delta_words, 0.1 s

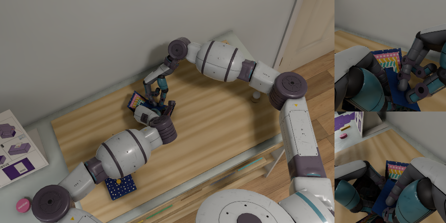R -154 1276 670, 4 72 -69, -97 20 15, 0, tips 21 43 153, 25 70 153, 9 54 93. L -177 1304 640, 17 85 49, 95 -1 -32, 0, tips 20 -44 153, 24 -75 155, 8 -55 93. Base. Camera 1342, -8 90 44, 100 9 0

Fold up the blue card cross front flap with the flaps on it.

R left 2 down 4 tipaway 0 open 4t500498500i498508502m500500501 L left 2 down 11 away 3 tipleft 1 close 1t494496498i500500500m500500500 B500500500
